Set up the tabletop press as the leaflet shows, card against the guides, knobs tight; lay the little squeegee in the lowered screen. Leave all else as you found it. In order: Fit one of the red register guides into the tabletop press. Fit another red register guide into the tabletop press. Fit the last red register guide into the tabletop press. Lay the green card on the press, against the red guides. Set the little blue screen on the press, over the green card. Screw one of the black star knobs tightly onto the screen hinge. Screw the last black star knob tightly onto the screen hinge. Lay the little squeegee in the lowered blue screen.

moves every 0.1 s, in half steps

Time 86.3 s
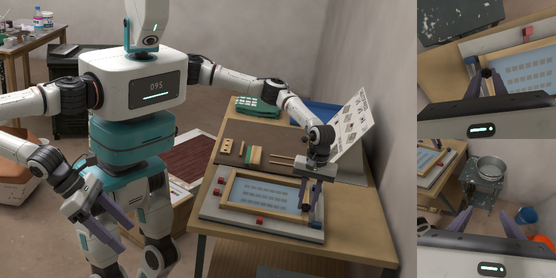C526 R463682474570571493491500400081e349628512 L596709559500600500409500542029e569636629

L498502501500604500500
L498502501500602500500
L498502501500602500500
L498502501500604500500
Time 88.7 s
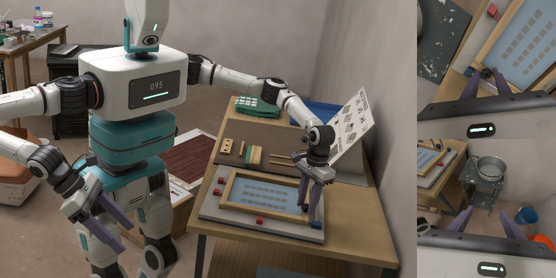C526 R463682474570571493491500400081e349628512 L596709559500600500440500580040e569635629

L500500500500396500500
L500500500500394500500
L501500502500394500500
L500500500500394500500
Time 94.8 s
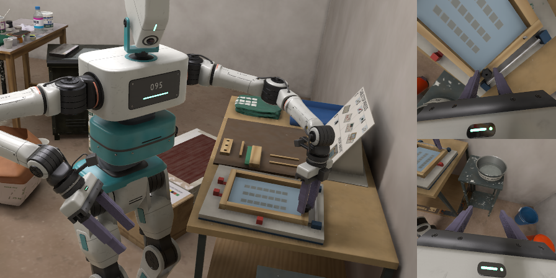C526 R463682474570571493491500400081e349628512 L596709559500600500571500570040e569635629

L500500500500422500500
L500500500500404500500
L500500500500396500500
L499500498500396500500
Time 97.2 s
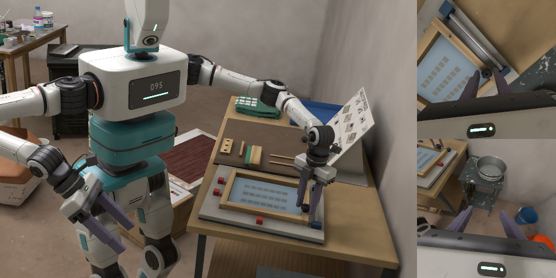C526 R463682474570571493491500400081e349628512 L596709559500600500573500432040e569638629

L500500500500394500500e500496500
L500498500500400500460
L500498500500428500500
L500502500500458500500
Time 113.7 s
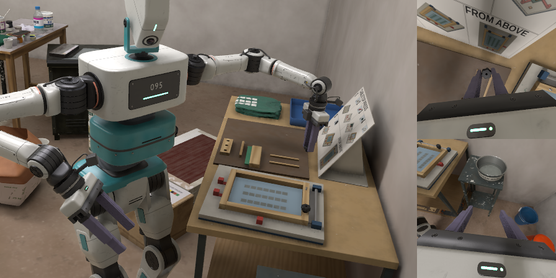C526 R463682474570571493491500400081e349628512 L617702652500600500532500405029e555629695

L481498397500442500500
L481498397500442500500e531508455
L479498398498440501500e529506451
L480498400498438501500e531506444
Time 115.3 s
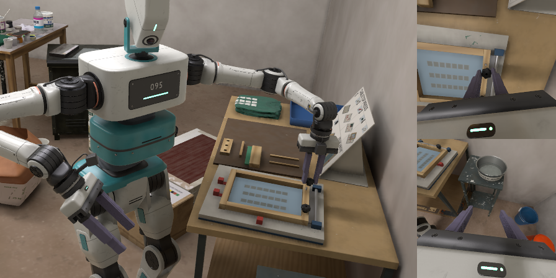C526 R463682474570571493491500400081e349628512 L604701589500600500600500503029e571635657

hold
L500510511
L500518520
L499518518
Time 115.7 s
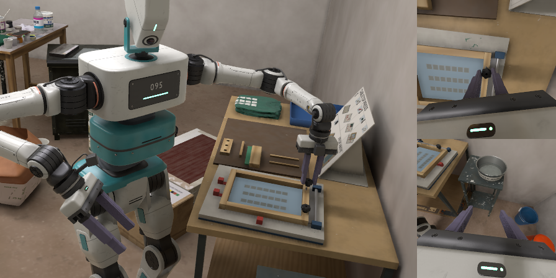C526 R464682474570571493491500400081e349628512 L604704592500600500600500503029e570636658

L501516513
L501514508
L499514503
L498512501
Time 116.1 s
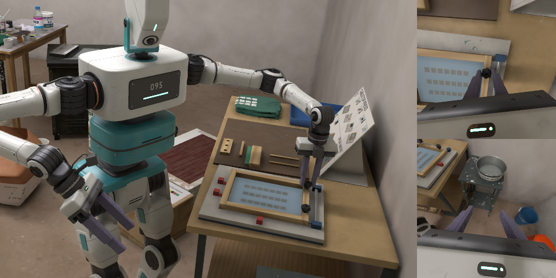C526 R463682474570571493491500400081e349628512 L604707593500600500600500503029e570637660

L500510500
L500506500
hold
hold
L500504500500524500500
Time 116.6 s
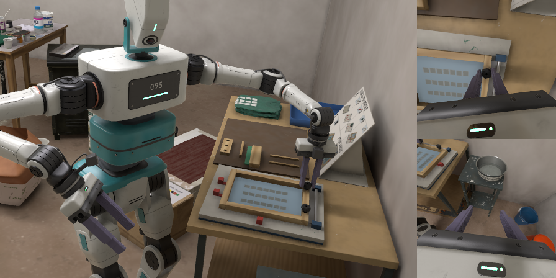C526 R463682474571571493491500400081e349628512 L604708593500600500600500503029e570637660

L500504500500552500500
L500504500500578500500
L500504500500596500500
L501504502500602500500e502492499
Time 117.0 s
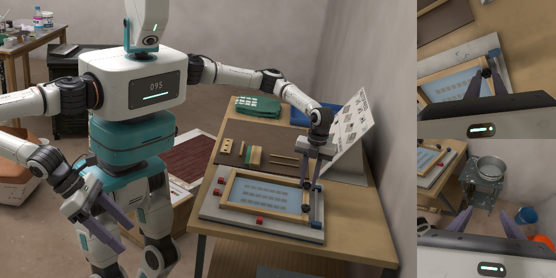C526 R463682474570571493491500400081e349628512 L604708593500600500587500451029e570637660

L501504502500604500500
L501504502500604500500
L501504502500604500500
L501504502500604500500
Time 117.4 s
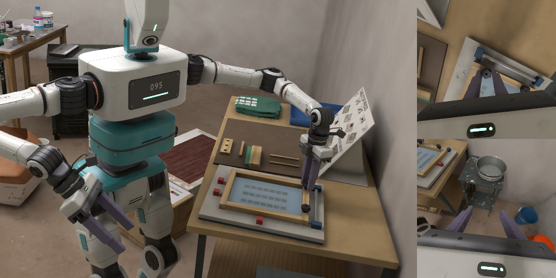C526 R463682474570571493491500400081e349628512 L604708593500600500527499404029e570636660

L501504502500604500500
L501504502500604500500
L501504502500604500500
L501504502500604500500
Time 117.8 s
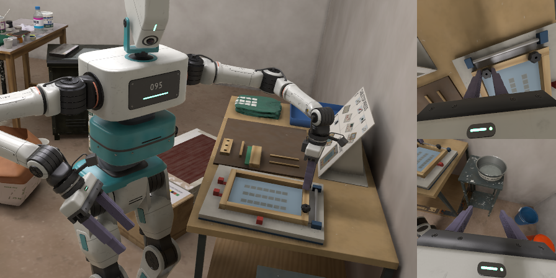C526 R463682474571571493491500400081e349628512 L604708593500600500451500413029e570636660

L499504503500604500500
L499504503500604500500e501492502
L499504503500606500500
L499504503500606500500
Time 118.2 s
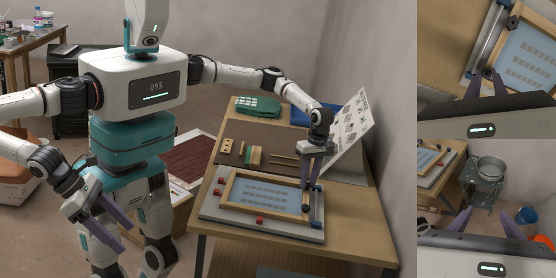C526 R463682474570571493491500400081e349628512 L604708593500600500404500474029e570635660

L499504503500604500500
L501504502500604500500
L502504504500604500500
L502504504500604500500
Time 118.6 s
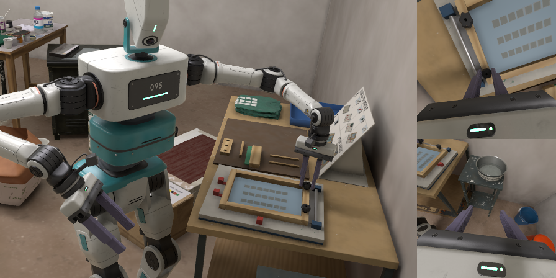C526 R463682474571571493491500400081e349628512 L604708593500600500413500550029e570635660

L502504504500604500500
L502504504500604500500
L502504504500604500500
L502504504500604500500
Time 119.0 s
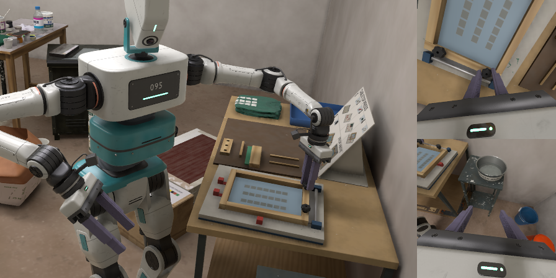C526 R463682474571571493491500400081e349628512 L604708593500600500474500597029e570635660

L502504504500604500500e501490502
L502504504500604500500
L502504504500600500500
L501504502500586500500
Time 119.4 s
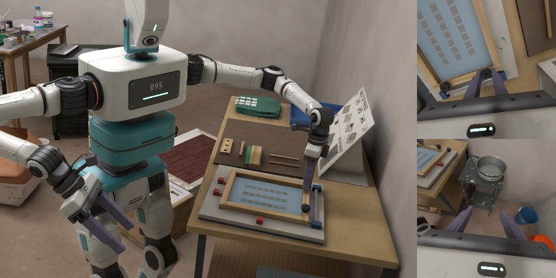C526 R463682474571571493491500400081e349628512 L604708593500600500549500587029e570634660

L501504502500566500511
L501504502500536500500
L501504502500512500500
hold
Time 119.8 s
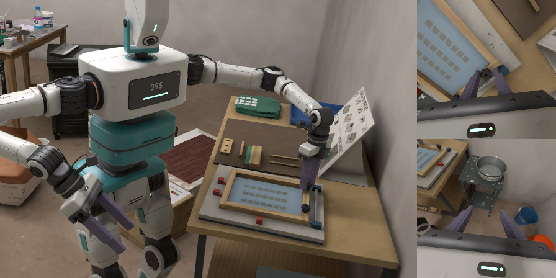C526 R464682474570571493491500400081e349628512 L604709593500600500573500568040e570634660

L500500500500496500500
L500500500500474500500
L500500500500450500500
L500500500500424500500
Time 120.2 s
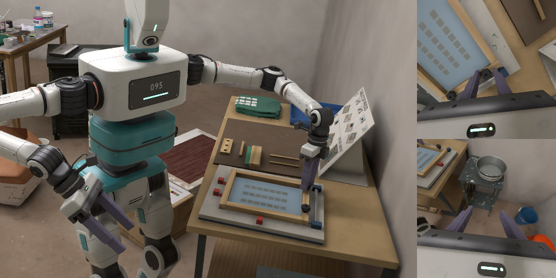C526 R464682474570571493491500400081e349628512 L604709594500600500559500581040e570635660

L500500500500404500500
L502500499500396500500
L501498497500394500500
L499498498500394500500
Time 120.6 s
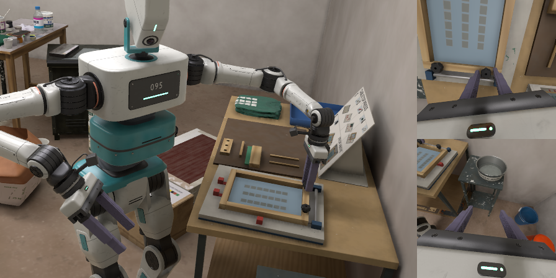C526 R464682474570571493491500400081e349628512 L604708593500600500486500599040e570635660

L500500500500394500500
L501502502500396500500e500498500
L500500500500396500500
L500500500500394500500
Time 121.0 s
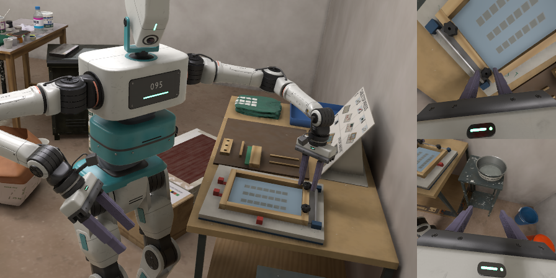C526 R464682474570571493491500400081e349627512 L604708593500600500419500559040e570635660

L500500500500394500500
L500500500500394500500
L500500500500394500500
L500500500500396500500
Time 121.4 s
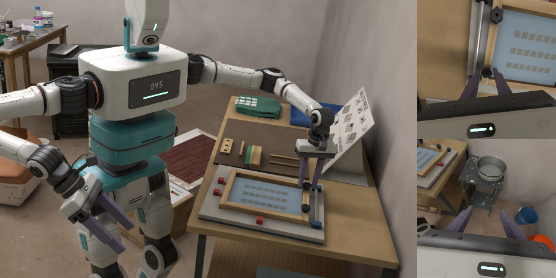C526 R463682474570571493491500400081e349627512 L604708593500600500402500482040e570636660

L500500500502396499500e500498500
L500500500502394499500
L500500500499394498500
L500500500499394498500
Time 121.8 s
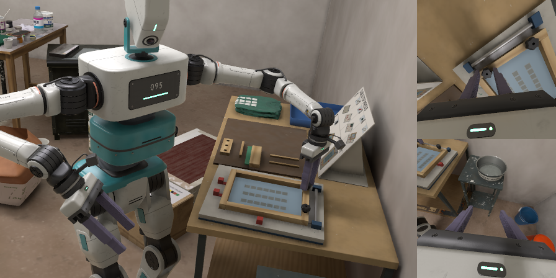C526 R463682474570571493491500400081e349628512 L604709593500600500445500417040e570636660

L500500500500394500500
L500500500500396500500e500498500
L500500500500396500500
L500500500500394500500
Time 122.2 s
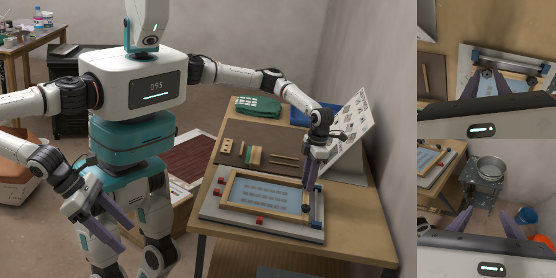C526 R463682474570571493491500400081e349628512 L604708593500600500521500402040e570636660

L500500500500394500500
L500500500500394500500
L500500500500394500500
L500500500500396500500e501498497
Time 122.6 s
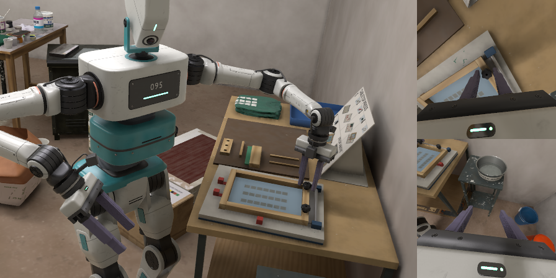C526 R463682474570571493491500400081e349628512 L604708593500600500586500448040e570637660

L500500500500402500460
L500500500500428500500
L500500500500458500500
L500500500500482500500
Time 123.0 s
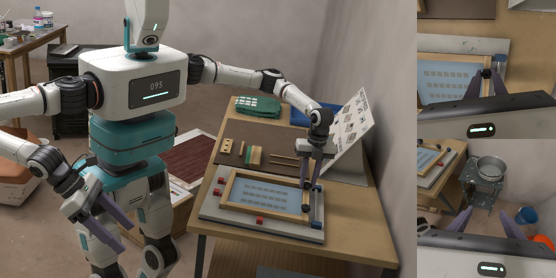C526 R463682474570571493491500400081e349627512 L604708593500600500600500501029e570637660

hold
hold
hold
hold
L502500499500524500500
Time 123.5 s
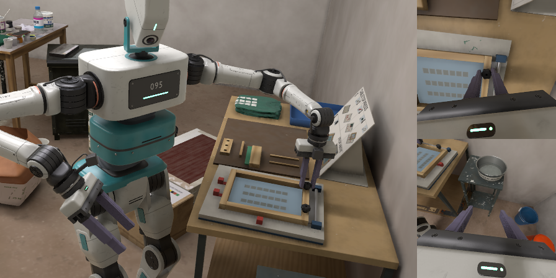C526 R463682474570571493491500400081e349627512 L604708593500600500600500500029e570637660

L502500499500552500500
L502500499500578500500
L500500500500596500500
L500500500500602500500
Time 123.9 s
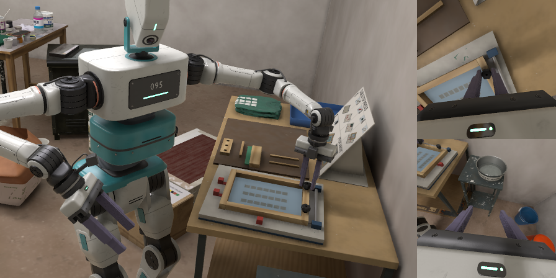C526 R464682474570571493491500400081e349627512 L605709593500600500581500442029e570637660

L500500500500602500500
L500500500500604500500e502490499
L498500501500604500500
L498500501500602500500
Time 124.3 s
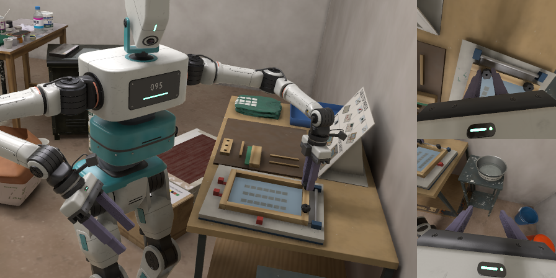C526 R464682474570571493491500400081e349628512 L605709593500600500516500401029e570636660

L498500501500602500500
L498500501500604500500
L499500503500604500500
L497500503500604500500
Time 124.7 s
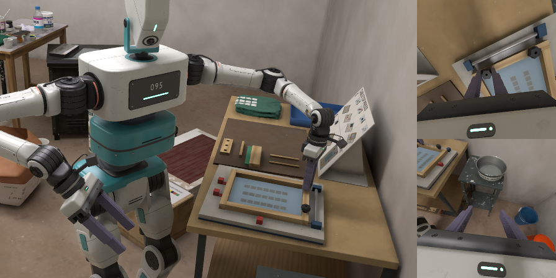C526 R464682474570571493491500400081e349628512 L605709593500600500442500419029e570636660

L497500503500602500500
L500500504500602500500
L500500504500604500500
L500500504500604500500
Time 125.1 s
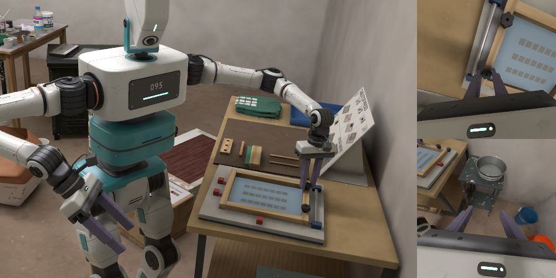C526 R463682474570571493491500400081e349628512 L604709593500600500401500484029e570636660

L500500506500602500500
L500500506500602500500e501494502
L502500506500602500500
L502500506502602499500
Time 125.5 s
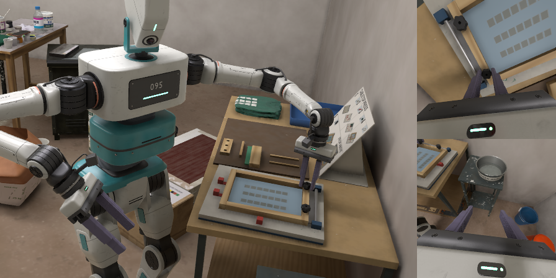C526 R463682474570571493491500400081e349628512 L604709593500600499419500559029e570635660

L502500506502602499500
L504500505500604500500
L504500505502604499500
L504502505502602499500
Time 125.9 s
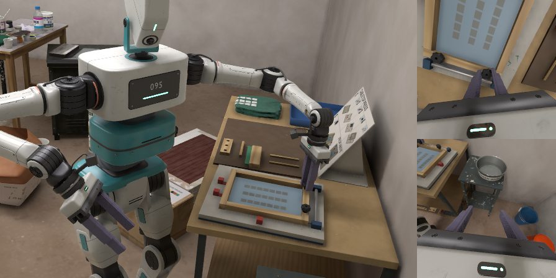C526 R463682474570571493491500400081e349628512 L604709593500600500485500599029e570636660

L503502503500602500500
L505502502502602499500e501492497
L505502502502600499500
L505502502500584500500
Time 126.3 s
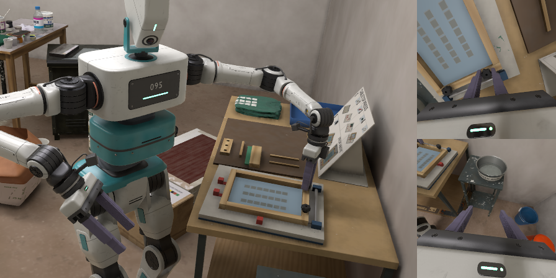C526 R463682474571571493491500400081e349628512 L604709593500600500557500582029e570635660

L504502500500564500511
L504500500500536500500
hold
hold
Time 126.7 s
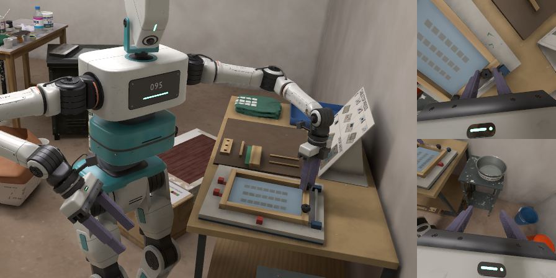C526 R463682474570571493491500400081e349628512 L605709593500600500574500568040e570635660

hold
hold
L498502501500496500500
L500502500500474500500
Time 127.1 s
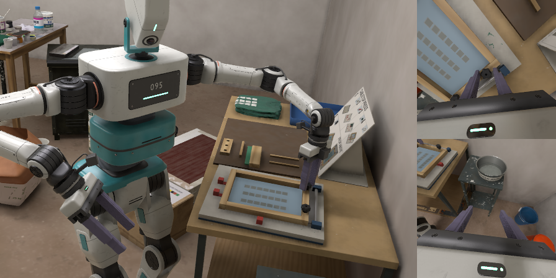C526 R463682474570571493491500400081e349628512 L604709593500600500571500570040e570635660

L500500500500448500500
L500500500502424499500
L500500500502404499500
L500500500499396498500
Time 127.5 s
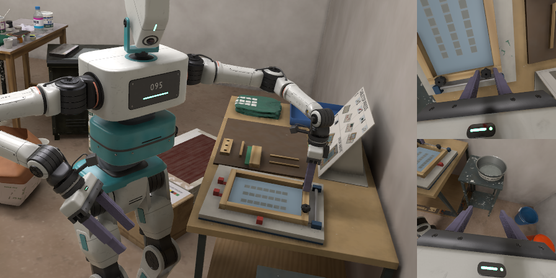C526 R463682474570571493491500400081e349628512 L604709593500600500516500599040e570635660

L500500500499396498500
L500500500500394500500
L500500500498394501500e501494502
L500500500500394500500
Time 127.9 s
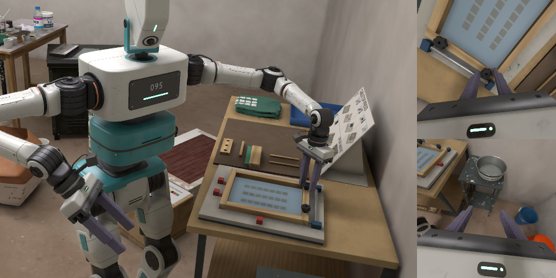C526 R463682474570571493491500400081e349628512 L605709593500600500440500580040e570635660

L500498500500394500500
L500500500500396500500
L500500500500396500500
L500500500499394498500
